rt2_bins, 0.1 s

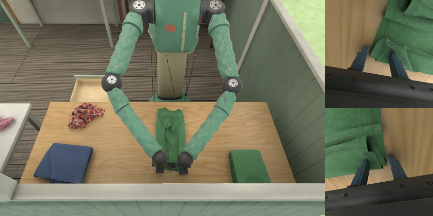R 944 -123 835, -11 0 -99, 99 -1 -11, 43. L 956 14 836, -11 0 -99, -99 0 11, 46. Base. Camera 1387 -121 2116, -57 1 -82, 2 100 1

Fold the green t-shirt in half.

0 128 128 128 128 128 128 154 128 128 128 128 128 128 149 128 128 128
